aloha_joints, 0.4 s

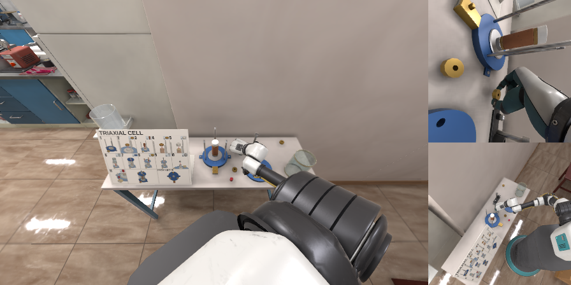R joints -22 40 104 12 -33 -16, 385 -459 32, 27 -50 -82, 88 47 1, 12, tips 16 27 124, 16 63 126, 6 45 62, -11 42 56, -22 42 51. Torso joints 416. Base. Head -35 50. Camera 55 -50 714, 52 -37 -77, -58 -81 0
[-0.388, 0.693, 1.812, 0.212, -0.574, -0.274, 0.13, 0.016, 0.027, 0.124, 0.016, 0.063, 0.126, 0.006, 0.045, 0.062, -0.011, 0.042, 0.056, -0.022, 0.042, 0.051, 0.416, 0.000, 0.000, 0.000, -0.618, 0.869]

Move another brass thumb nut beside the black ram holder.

[-0.376, 0.651, 1.780, 0.171, -0.566, -0.272, 0.00, 0.016, 0.039, 0.121, 0.018, 0.051, 0.122, 0.006, 0.045, 0.062, -0.011, 0.043, 0.056, -0.022, 0.042, 0.051, 0.416, 0.000, 0.000, 0.000, -0.619, 0.869]
